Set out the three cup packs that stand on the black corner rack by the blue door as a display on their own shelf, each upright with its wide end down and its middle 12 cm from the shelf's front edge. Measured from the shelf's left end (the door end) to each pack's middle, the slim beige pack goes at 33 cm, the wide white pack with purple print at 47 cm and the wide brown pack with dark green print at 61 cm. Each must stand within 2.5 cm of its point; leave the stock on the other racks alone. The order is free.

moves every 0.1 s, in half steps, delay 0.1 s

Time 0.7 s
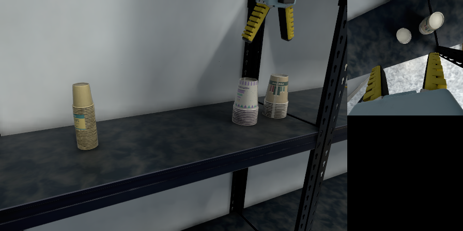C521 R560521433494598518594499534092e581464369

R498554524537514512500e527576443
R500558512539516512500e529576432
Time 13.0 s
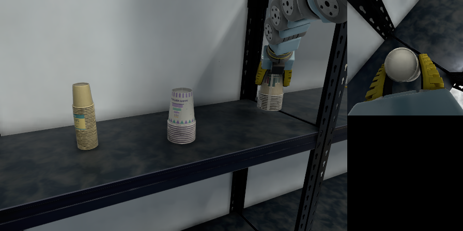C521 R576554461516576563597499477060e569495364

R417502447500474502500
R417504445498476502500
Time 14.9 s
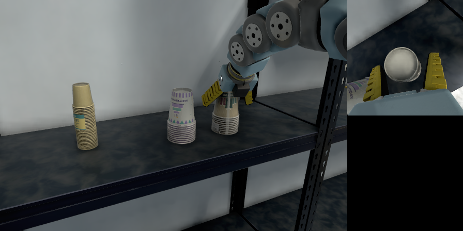C521 R537562434491576564599500514092e567507341

R499442492
R488422486500494500500e524468500
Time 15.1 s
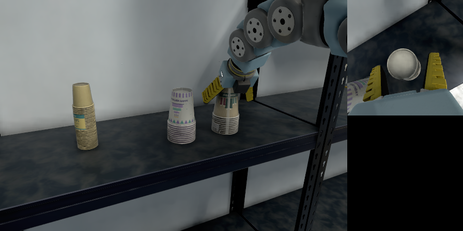C521 R537560434491576564599500514092e567506341

R475414480500488500500
R452420470500486500500
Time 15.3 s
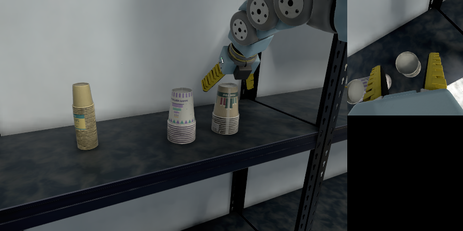C521 R536548432489576564599500517092e570503340

R430434465498486502500
R415456461498486502500
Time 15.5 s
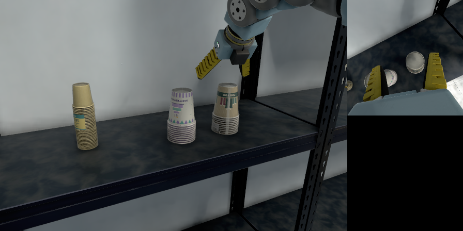C521 R530540428486576564598500522092e571499340

R407472462500484500500
R401490459498484500500
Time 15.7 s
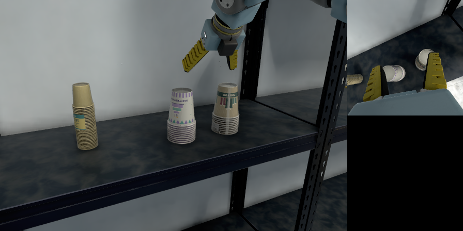C521 R520536424483576563596500527092e568498339

R397496460500484500486
R397502460500484500500e450502498
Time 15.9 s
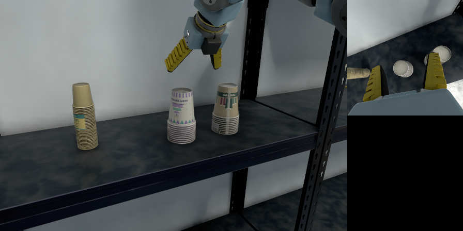C521 R509535419479576561595500533091e562499339

R399504458498484500500
R401502463500486500500
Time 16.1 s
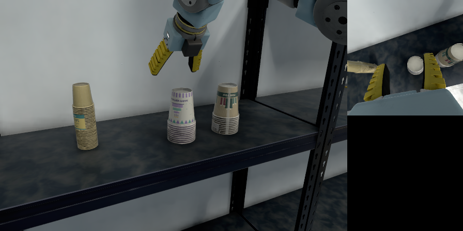C521 R498535415476576560592499538078e556499339

R401502461500486502500
R401504459498484502500
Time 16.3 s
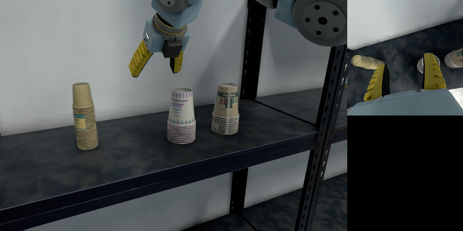C521 R486535410472576559590499543078e550500338

R403504459498484500500
R403506459500486500500
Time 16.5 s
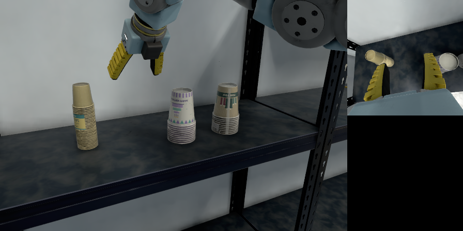C521 R475536406469576556587500549078e543500337

R407504462500488500500
R422500468500490500500
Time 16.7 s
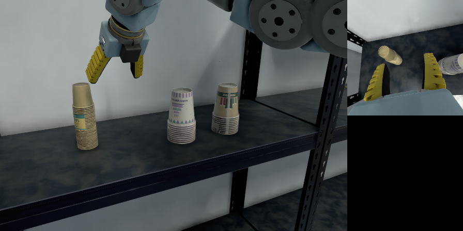C521 R465537401466576555585500553078e536501336

R441498477
R470502485
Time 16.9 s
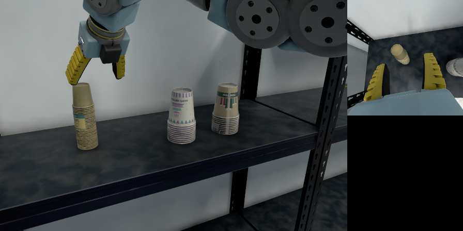C521 R458536399465576554583500555078e529500335

hold
hold
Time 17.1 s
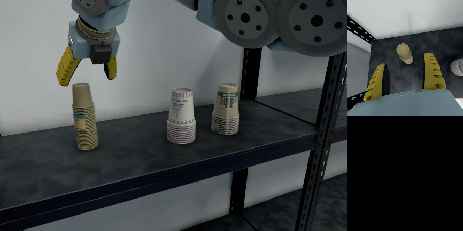C521 R454537397464576554583500556078e525500334

hold
R492520511
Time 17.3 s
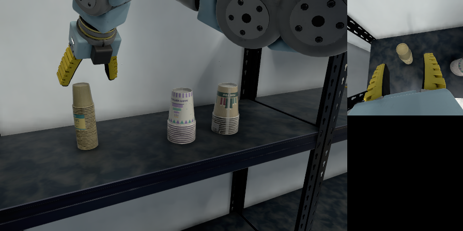C521 R454537397464576554583500556078e525500334

R484540524
R479546529
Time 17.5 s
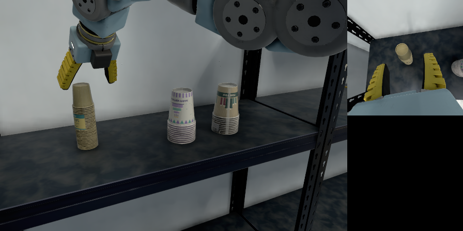C521 R453540399465577553583500555078e525501335

R477546529
R478542527
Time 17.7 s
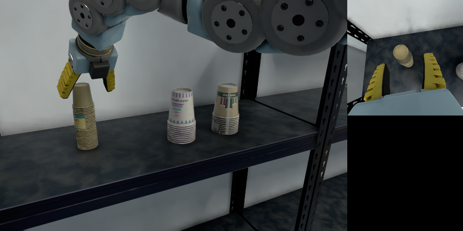C521 R451546402465577553583500555078e522502336

R482538524
R487532518
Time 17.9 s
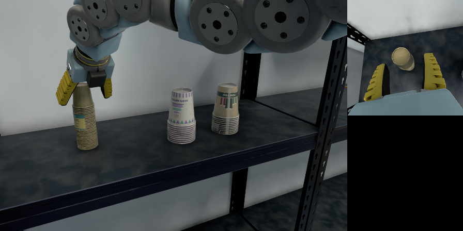C521 R449550405465577553583500555078e518502337

R489524517
R490516513
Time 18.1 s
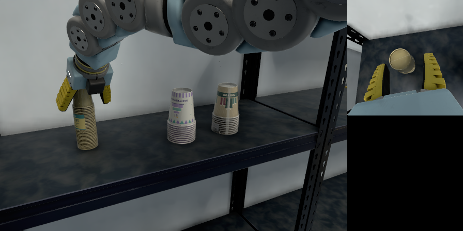C521 R447554407465577553583500555078e516503338

R493510509
hold
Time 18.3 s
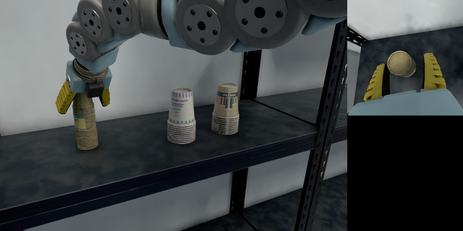C521 R446556408464577553583500556078e514503339

hold
R502500500500500500460
R500500500500500500460
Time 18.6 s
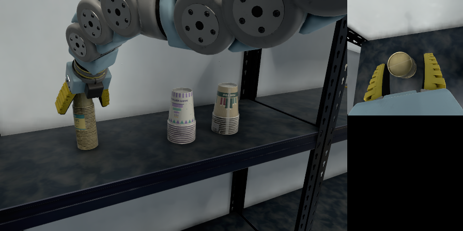C521 R446556409464576554583500556078e514503339

R500500500500500500460
R500500500500500500460
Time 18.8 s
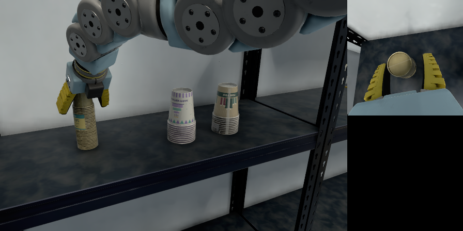C521 R446556409464576554583500556068e514503339

R500500500500500500460
R500502500500500500490
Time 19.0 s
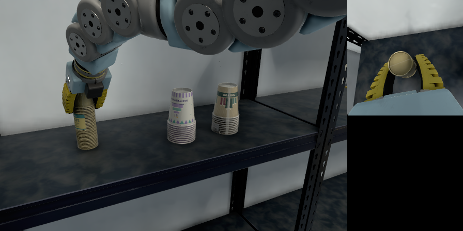C521 R446556408464576554583500556048e514503339

R500500500500500500490
R500490500500500500490
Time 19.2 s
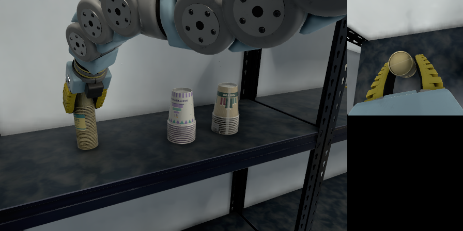C521 R446556409464576554583500556046e514503339

R500478500500500500490
R500468502
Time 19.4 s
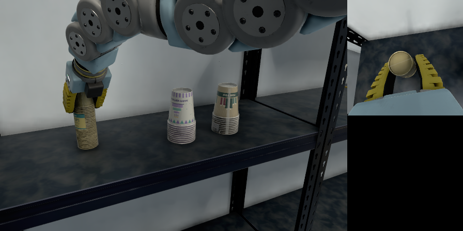C521 R446556408464577554583500556046e514503339

R500464502e508486511
R500476502
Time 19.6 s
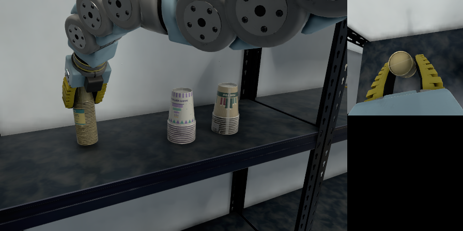C521 R446552408464576554583500556046e515502339

hold
hold
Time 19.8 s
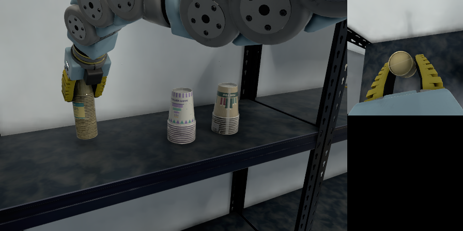C521 R446549409464576554583500556046e516501340

hold
R521500495
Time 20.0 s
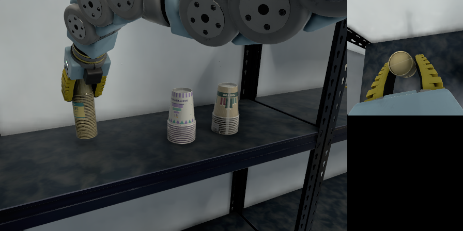C521 R446549409464576554583500556046e515500340

R544500492
R562502491
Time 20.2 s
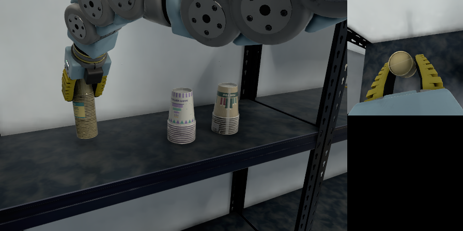C521 R447549408465577554583500555046e517501340

R568500492
R570506490
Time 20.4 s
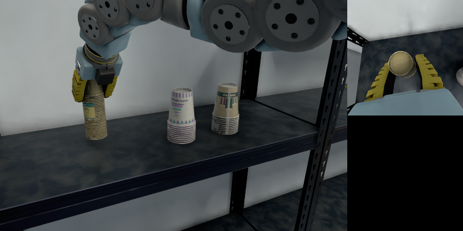C521 R454549407465577554583500555046e524502339

R564510490
R554514492
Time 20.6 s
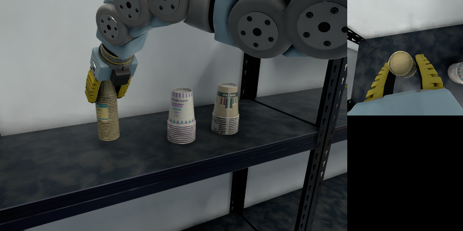C521 R462549406464576554583500555046e532504338

R544516492
R529520496
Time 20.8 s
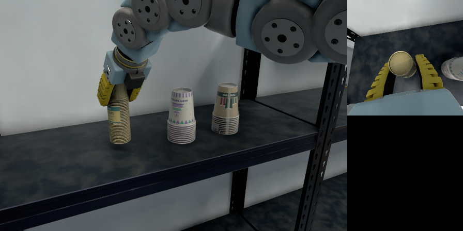C521 R467550405465577554583500556046e538505336

R519524497
R510520500
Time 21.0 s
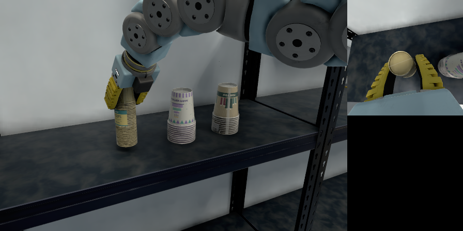C521 R472553404464576554583500556046e541506335

R504514501500500500535
R500508498
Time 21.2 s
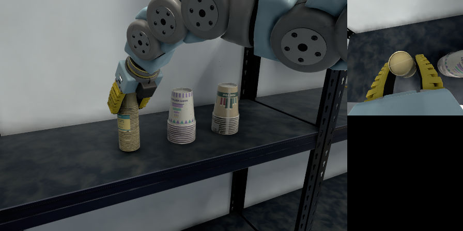C521 R473555404464576554583500556046e542507335

hold
R500500500
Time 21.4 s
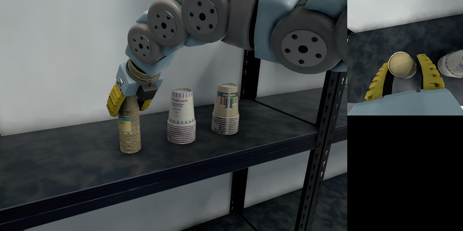C521 R473556404464576554583500556054e542507335

hold
hold
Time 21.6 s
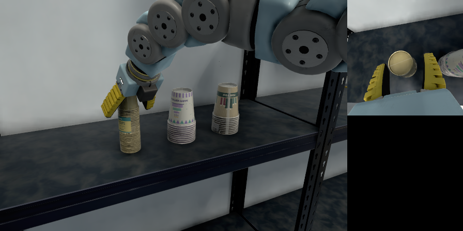C521 R473556404464576554583500556078e542507335

hold
hold
R503474494
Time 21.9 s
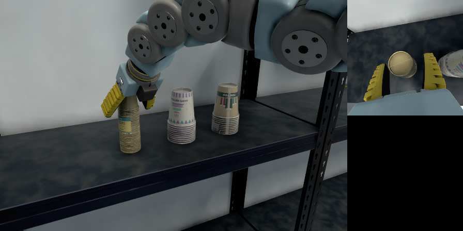C521 R473556404464576554583500556078e542507335

R506444487
R512424477507500505500
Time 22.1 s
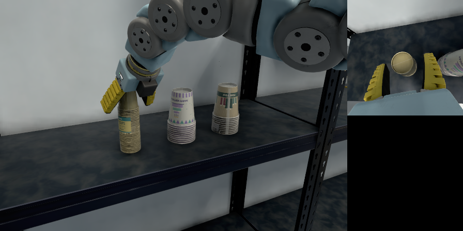C521 R474552403464576554583500556078e543507334

R513412470515500510500e544484474
R523416455518500513500e555488460
